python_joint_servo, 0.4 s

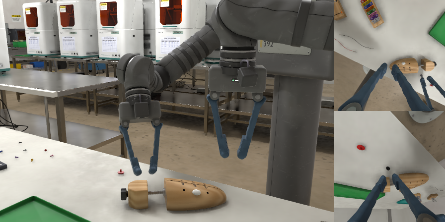R joints 48 24 -52 91 -148 91 137, 592 -22 849, 21 45 -87, -91 42 0, 18. L joints 75 40 -74 102 -141 122 59, 521 180 940, -1 -1 -100, 65 -76 0, 15. Camera 975 562 1160, -59 -77 -24, -79 61 0
right.servo_j([0.836, 0.415, -0.909, 1.594, -2.578, 1.587, 2.391])
right.gripper.move(0.018)
left.servo_j([1.309, 0.695, -1.293, 1.783, -2.460, 2.125, 1.031])
left.gripper.move(0.015)

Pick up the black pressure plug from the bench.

right.servo_j([0.863, 0.404, -0.941, 1.468, -2.428, 1.563, 2.100])
left.gripper.move(0.016)
